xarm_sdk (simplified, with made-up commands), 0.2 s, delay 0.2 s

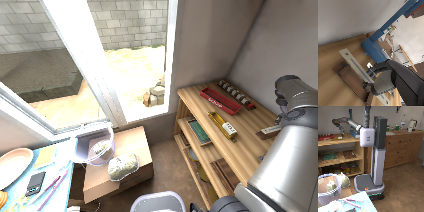R 335 -609 860, -3 0 -100, -99 -16 3, 18, tips 13 25 104, 20 55 105, 5 55 105, -8 35 47. Base. Head -7 46. Camera 131 -12 1283, 69 -8 -72, -12 -99 0
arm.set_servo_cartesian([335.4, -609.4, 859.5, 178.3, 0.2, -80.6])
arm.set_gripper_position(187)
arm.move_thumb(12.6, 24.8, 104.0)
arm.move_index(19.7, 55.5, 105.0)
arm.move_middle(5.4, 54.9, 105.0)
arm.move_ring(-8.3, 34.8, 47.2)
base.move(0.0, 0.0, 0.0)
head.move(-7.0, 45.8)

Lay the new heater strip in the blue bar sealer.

arm.set_servo_cartesian([352.7, -570.0, 894.1, 178.3, 0.1, -74.9])
arm.set_gripper_position(35)
arm.move_thumb(12.9, 34.7, 101.1)
arm.move_index(19.2, 51.0, 104.0)
arm.move_middle(5.0, 49.6, 103.3)
arm.move_ring(-8.3, 35.3, 47.2)
